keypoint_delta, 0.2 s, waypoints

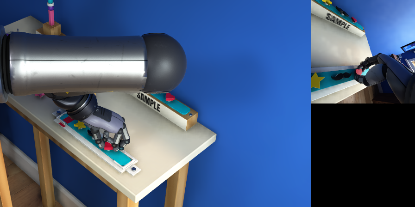R -51 789 791, 0 100 0, 100 0 -2, 16, tips 13 24 104, 20 52 105, 5 53 105, -8 36 47. Base. Camera 1612, 4 65 76, 100 -6 0

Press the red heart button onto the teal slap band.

R500499500491501500507501500t500495500i500507500m500506500r500500501 B500500500
